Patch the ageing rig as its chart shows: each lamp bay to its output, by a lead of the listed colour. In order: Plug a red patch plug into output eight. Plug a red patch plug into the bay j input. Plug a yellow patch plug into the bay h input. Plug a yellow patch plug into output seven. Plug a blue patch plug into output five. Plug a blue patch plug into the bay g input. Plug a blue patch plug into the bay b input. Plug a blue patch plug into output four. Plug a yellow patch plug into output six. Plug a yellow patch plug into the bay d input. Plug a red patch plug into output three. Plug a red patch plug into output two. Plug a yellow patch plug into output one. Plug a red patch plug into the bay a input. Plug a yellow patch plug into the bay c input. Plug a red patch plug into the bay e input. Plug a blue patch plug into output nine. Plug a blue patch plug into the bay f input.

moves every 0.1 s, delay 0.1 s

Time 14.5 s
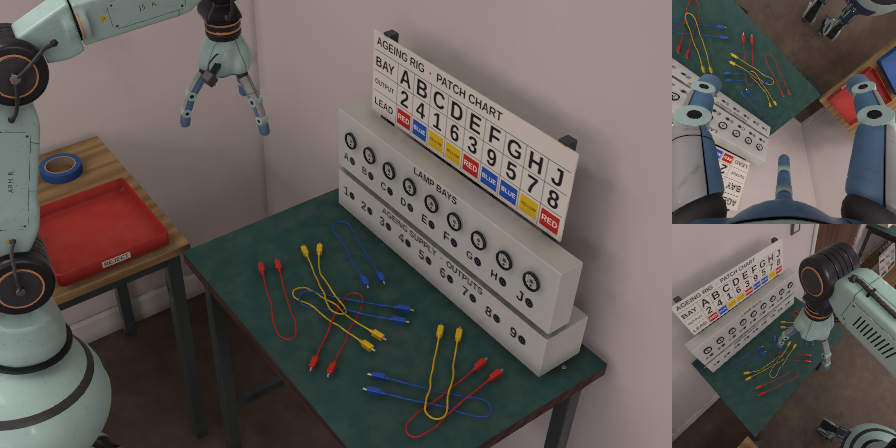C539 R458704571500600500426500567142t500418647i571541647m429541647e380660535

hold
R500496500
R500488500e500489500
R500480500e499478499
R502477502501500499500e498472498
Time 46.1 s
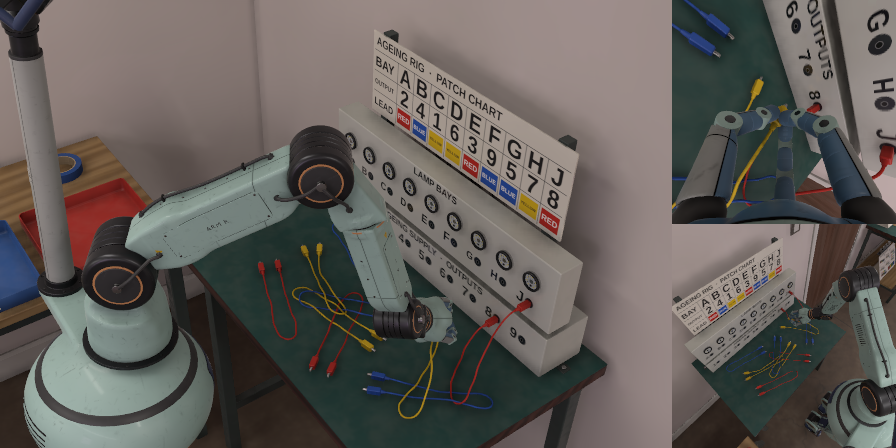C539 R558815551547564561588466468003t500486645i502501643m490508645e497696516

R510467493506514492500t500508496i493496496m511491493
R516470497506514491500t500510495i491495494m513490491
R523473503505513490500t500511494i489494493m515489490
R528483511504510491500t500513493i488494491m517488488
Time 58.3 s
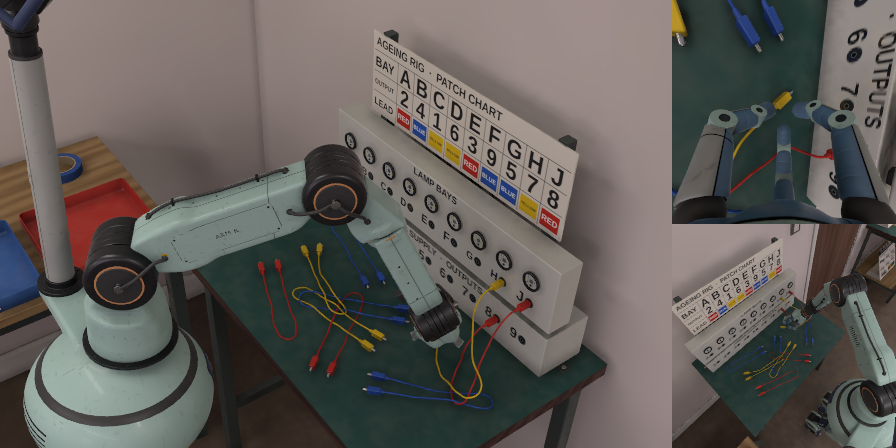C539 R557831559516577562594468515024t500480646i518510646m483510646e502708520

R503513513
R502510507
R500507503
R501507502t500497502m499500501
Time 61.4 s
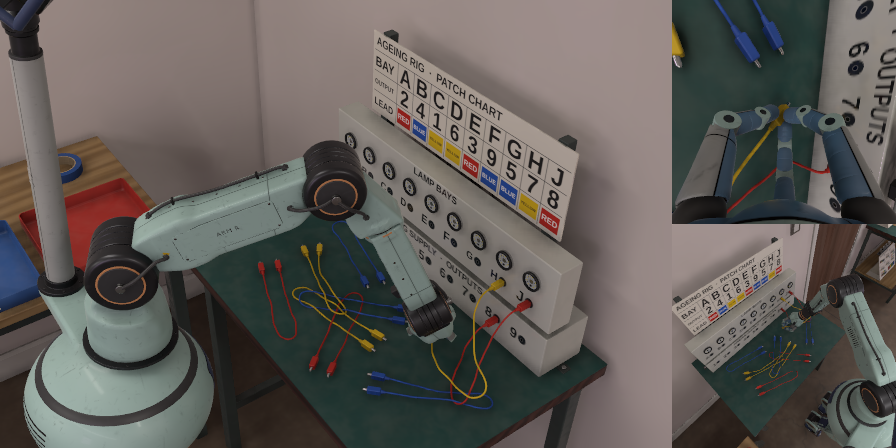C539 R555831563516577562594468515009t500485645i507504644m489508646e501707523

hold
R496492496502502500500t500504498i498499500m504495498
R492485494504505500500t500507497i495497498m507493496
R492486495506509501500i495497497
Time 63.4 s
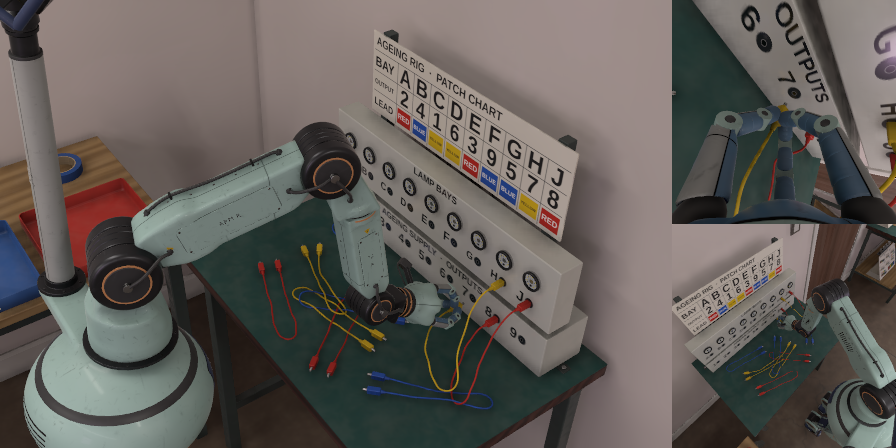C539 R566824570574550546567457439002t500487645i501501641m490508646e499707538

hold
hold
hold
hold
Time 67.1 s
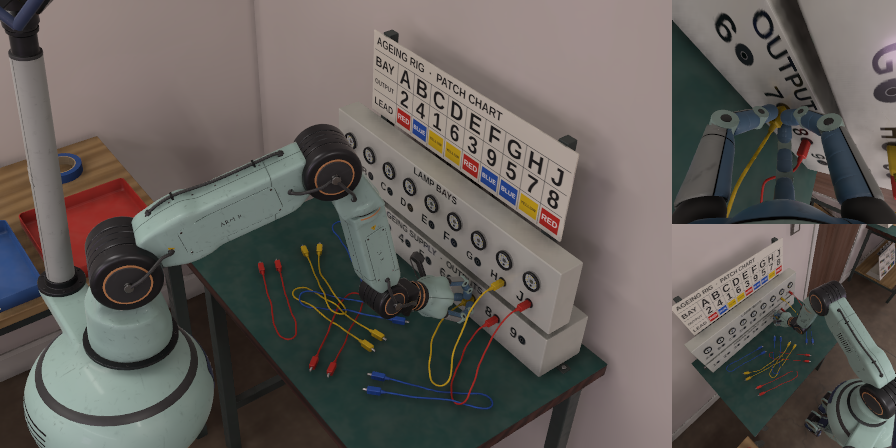C539 R572823574574549546566457439009t500483645i505502642m487509646e499709540

R497500498t500502500
Ri505503501m498501500
Rt500500501i507504502
hold
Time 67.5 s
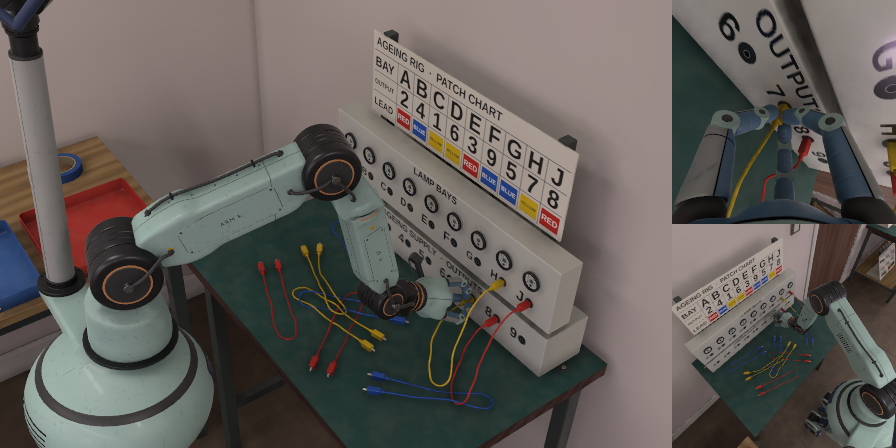C539 R571823574574549546566457439011t500484645i507503642m486509646e499709539

hold
R490495493t500498500i503502501m498501500
R479489486499501500500
R475487487497506501500i503502501
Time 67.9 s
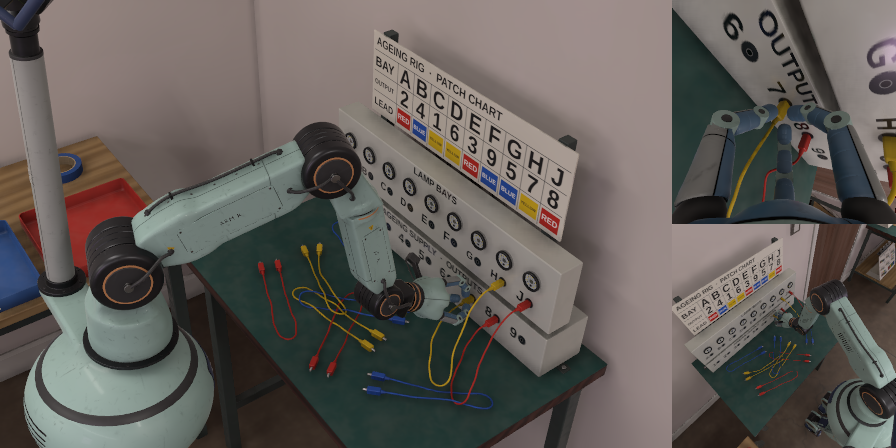C539 R568822572574549546566457439017t500483645i512506644m484510646e498708539

R476490492494511502500t500498501i503502502
R475493500492512503500t500498501i504503502
R473494505492513503500t500498501
R473496509492512503500
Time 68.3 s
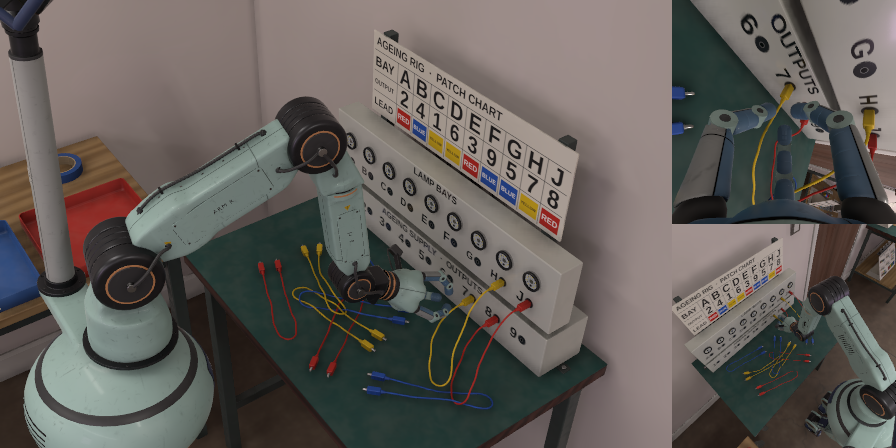C539 R558818569578555530558453434022t500481646i516509646m483511646e492698544

R472497513492511503500m499500500
R472498515493511504500
R473499517494511504500
R473501519494511504500
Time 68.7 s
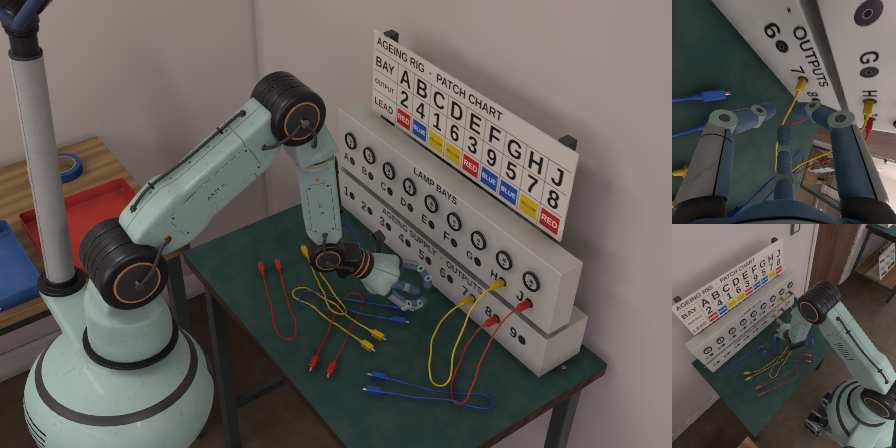C539 R546816574579561511549448430024t500480646i517510646m482511646e483693556

R474502520495511504500
R476504520497512504500
R479505519499513505500
R481507519500514506500
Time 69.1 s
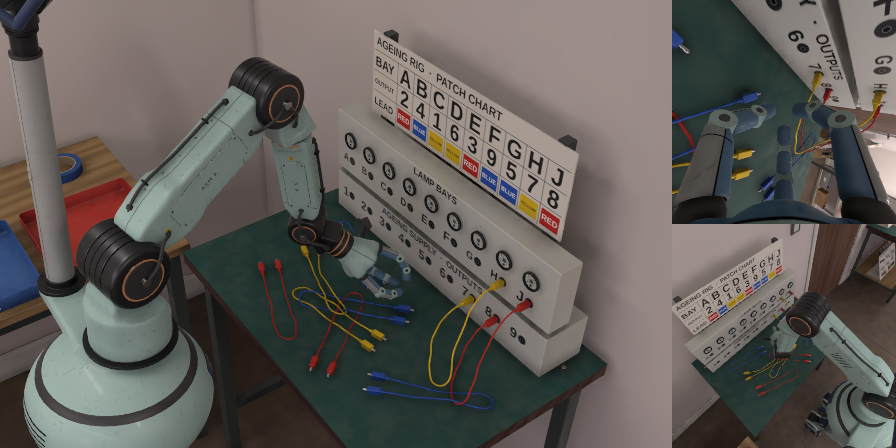C539 R535818581576565494540446426024t500480646i517510646m482511646e474692567

R484509518501515506500
R490512514503515506500
R497515509504516506500
R506516502504514505500
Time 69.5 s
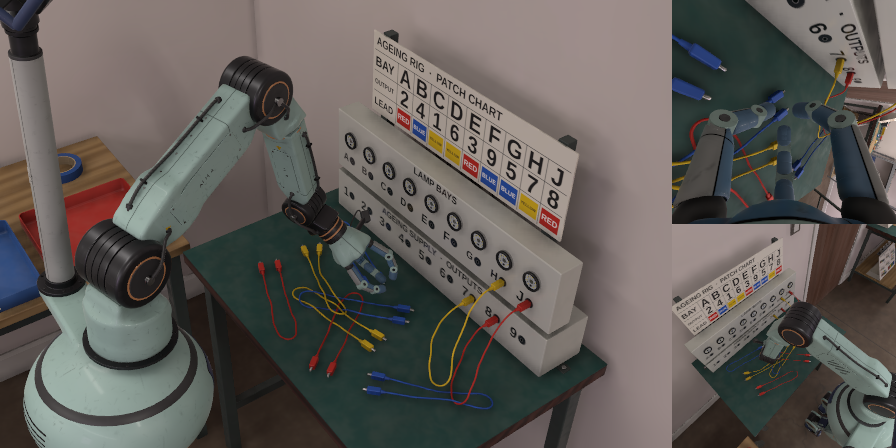C539 R530822588567572480527452417024t500480646i517510646m482511646e468695575

R510517498503511504500
R508511498502506503500
R503503499501502501500
hold
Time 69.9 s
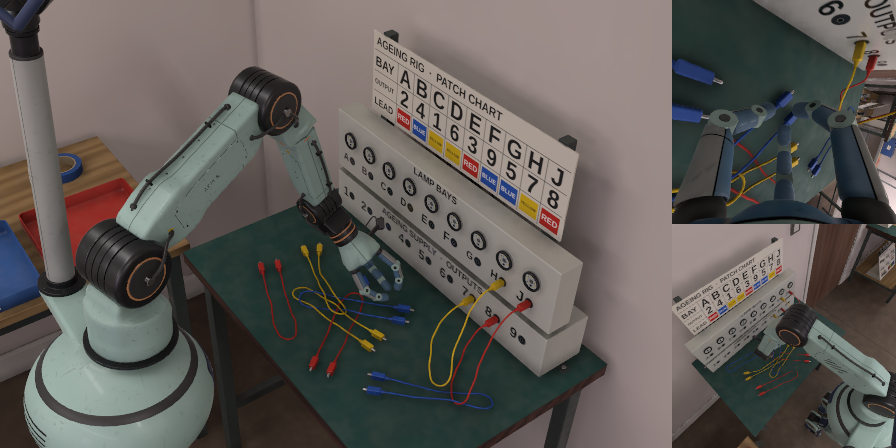C539 R533828587560576474517456412024t500480646i517510646m482511646e472701576

hold
R508511495
R515522491500501500500
R517521491
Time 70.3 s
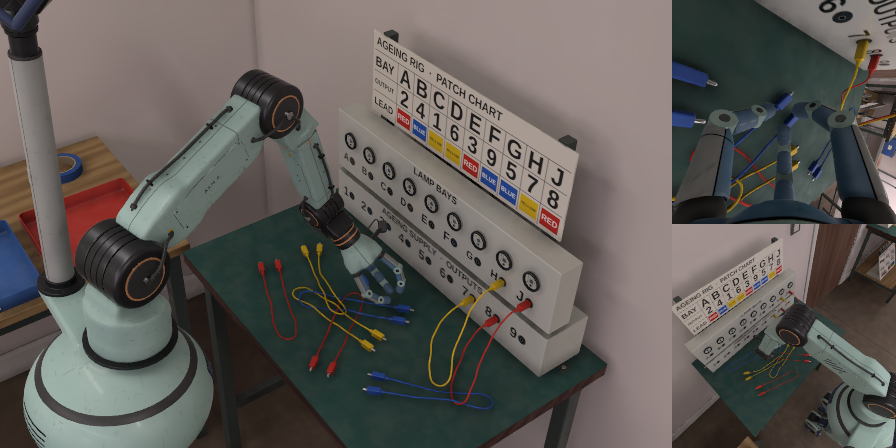C539 R535831586560576474517456412024t500480646i517510646m482511646e473702575

R515514493
R509510495
R505509497
R503508498t500496502
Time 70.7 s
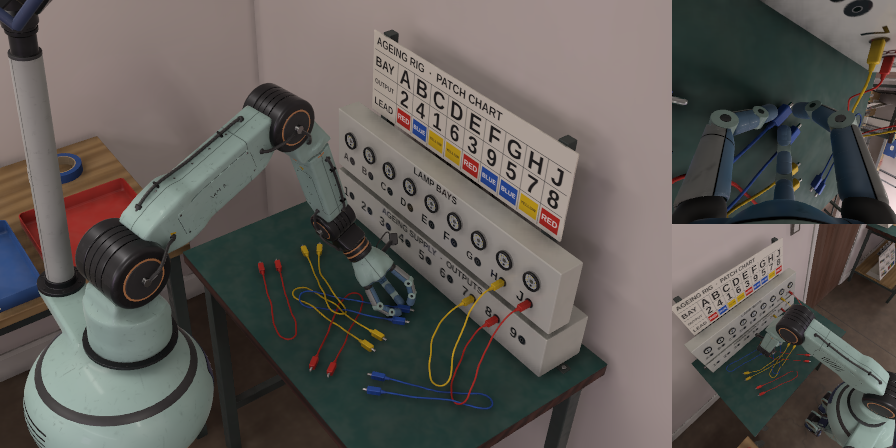C539 R540836584560576474516456411022t500483644i517510646m482511646e478709574

R502508497t500499503i496498501m503498501
Ri496498500
Rt500499503i496497500m503497500
Rt500495503i495497500m500499500
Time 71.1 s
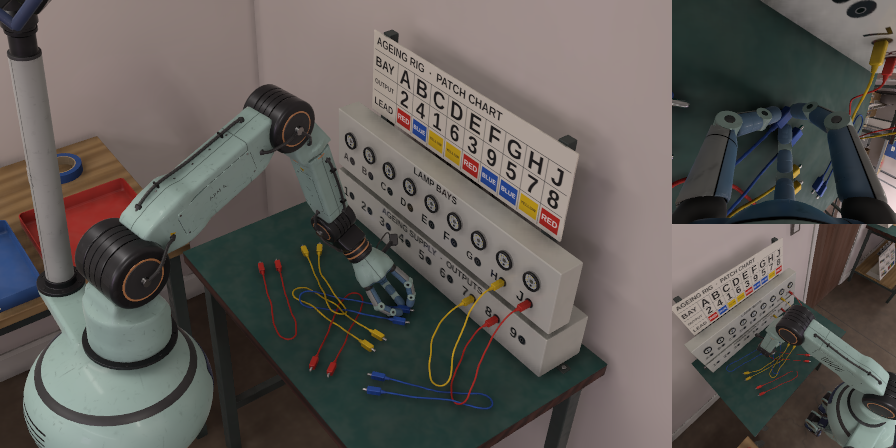C539 R540837584560576474516457411015t500488644i514508647m485510647e478709575

Rm499499500
Ri495497500
Rt500498502i496498498m503497499
Rt500501500i492496495m507495496
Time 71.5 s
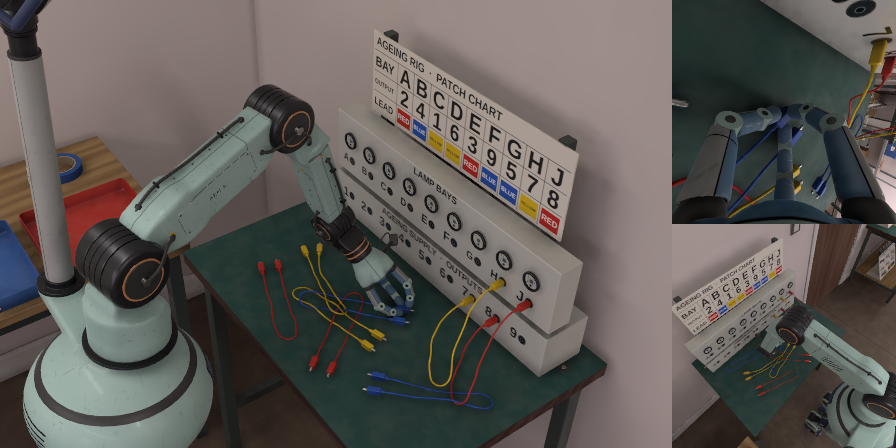C539 R540837584560576474516457411014t500488644i512506648m485510647e478709574

hold
hold
hold
R501503498
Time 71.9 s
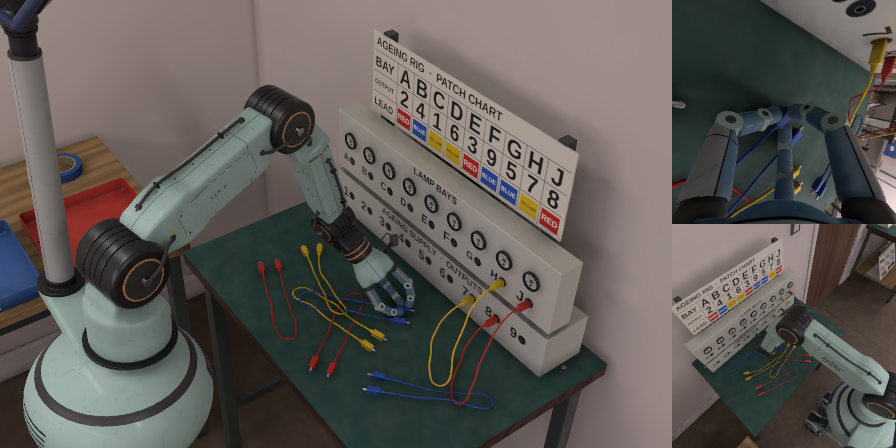C539 R540837584560575474516456411012t500488644i512506646m486509646e478710574

R500500498
R499495497
R497491496t500503499i493497497m507494497
R495486496t500505498i498499499m507494497
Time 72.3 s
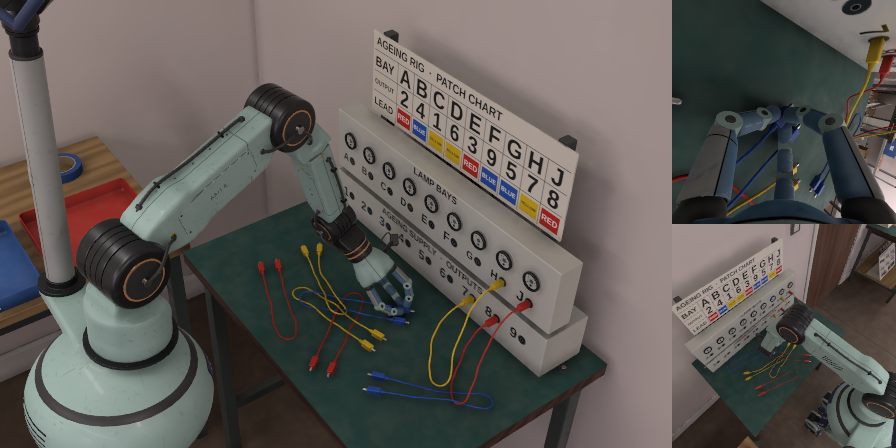C539 R540836583560576473516456412008t500487645i507504644m487509645e478709574

R495484497i502501502m505495498
R497489499i503501502
Rm504494497
Rt500503499i502500501m502494498
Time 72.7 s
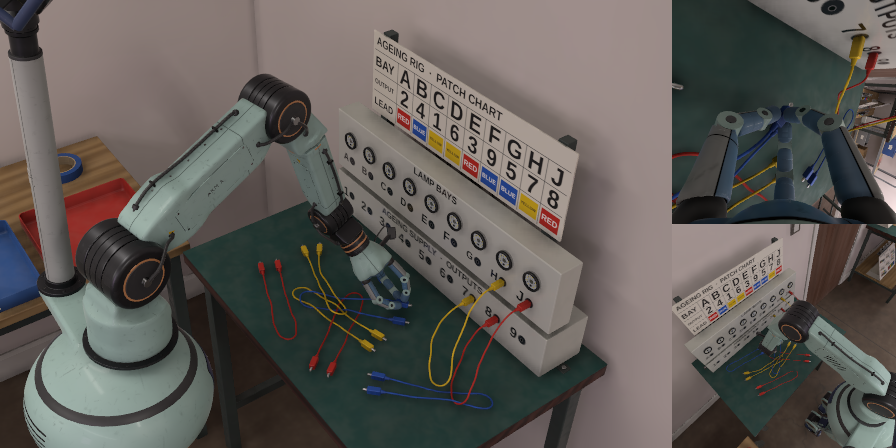C539 R538830582560576474516456412008t500487645i508504645m487509646e476703573

Rt500502499i498500499m502496498
hold
hold
R497490498499498499500t500505497i496497497m505494496
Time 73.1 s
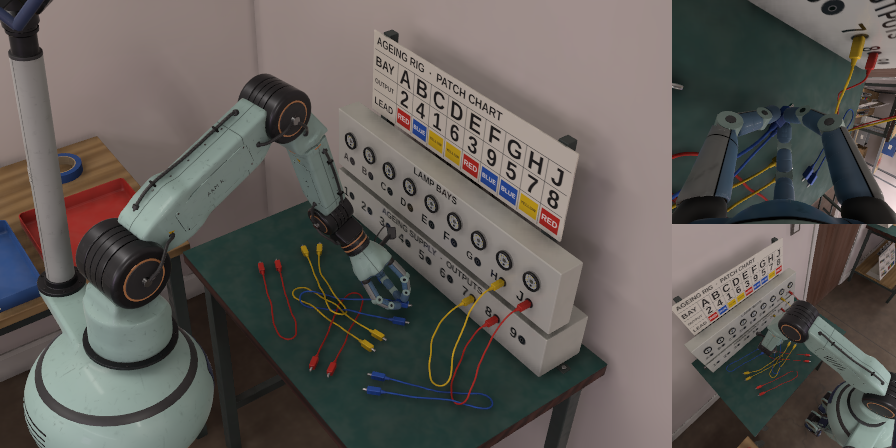C539 R538830582560576473516456412009t500487645i507504645m487508646e476703573

R494481496498494498500t500507497i494496497m507493496
R494482498498489497500t500507497i495497497
R495488501497485496500t500509496i495497497m509491495
R496494505497484495500t500511494i494496496m512490493
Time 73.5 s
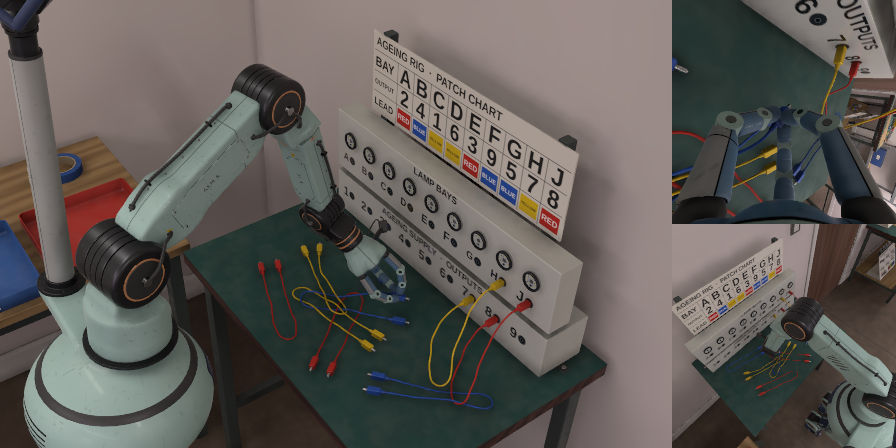C539 R536824581565573479525453415006t500487645i504502643m487508646e474697571

R497496508499483495500t500511494i493496496m513489492
R498498510501482496500i494496496
R499499511502483497500t500512493i493496495m513488491
R501501513503483497500i494496496
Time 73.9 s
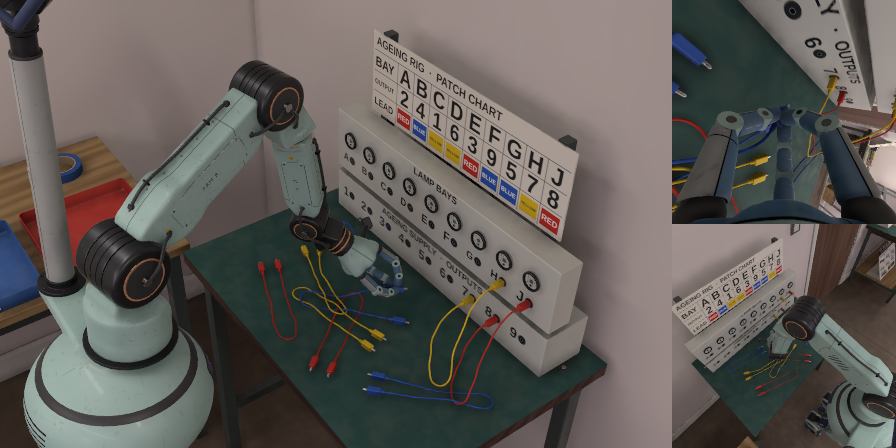C539 R535822586573568497543450425004t500488645i503502643m488508646e473695570

R502502514504483497500t500512494i495497497m512489492
R503503513505483498500t500513493i493495496m514487491
R505503513507483499500t500515491i491494494m516486488
R507503512508485500500t500517490i490493492m518485486
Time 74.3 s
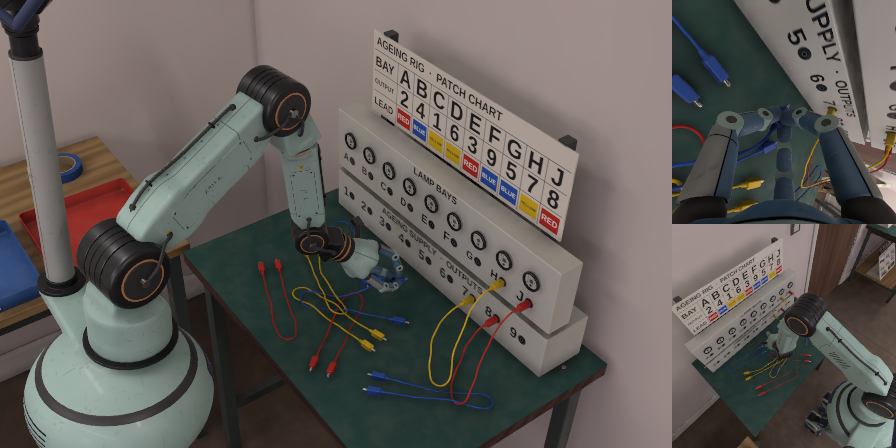C539 R536823593573565520560453435004t500488645i503501643m488508646e476696568

R509502512508486500500
R514501512507488500500i491494493m518485487
R519501513505491500500
R521501514
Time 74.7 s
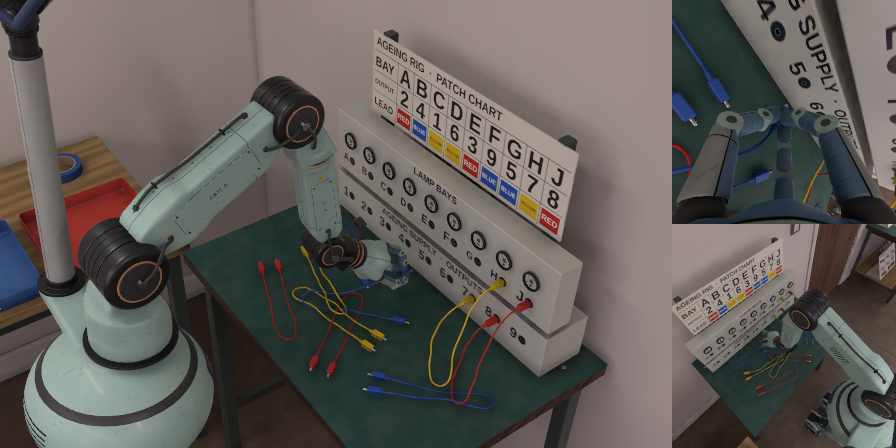C539 R541823599568562540571459443003t500488645i502501642m488507645e482699563

R519500512
R511499507501500500500t499515491i495496496m514485489
Rt499512493i499498499m511487492
hold
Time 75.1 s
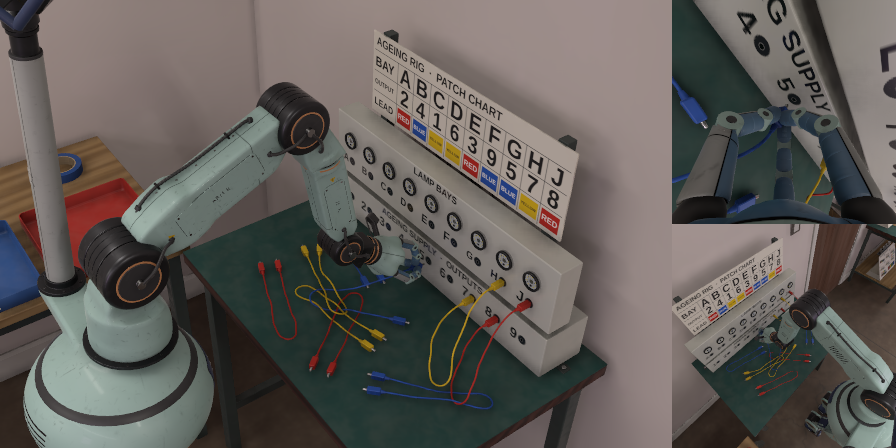C539 R547823603567561543572460444004t500488645i503501642m488507646e484701561

hold
Ri499498499
R500500500501499499500
R501501501503499495500
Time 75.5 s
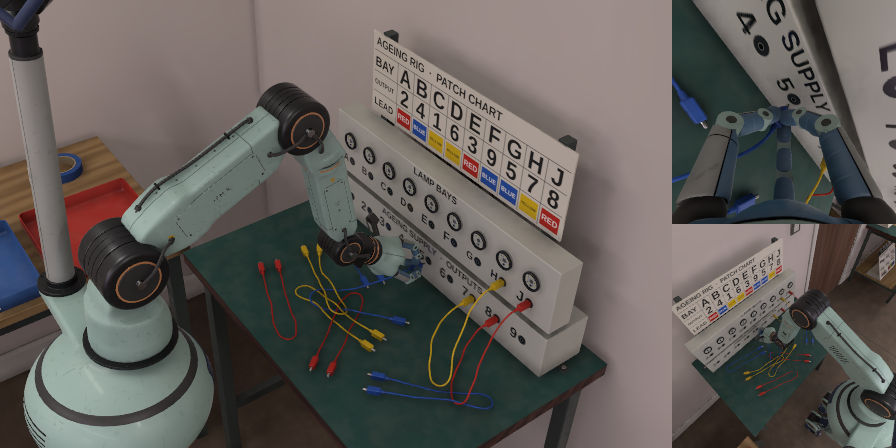C539 R547823603567561543572460444004t500488645i503501642m487507646e485701561

R502501501506499491500t499513492i499499500
R502500501505499493500t499514491i498498499m512486490
R503500501502499497500
R503500502t499513492i500499500m511486491
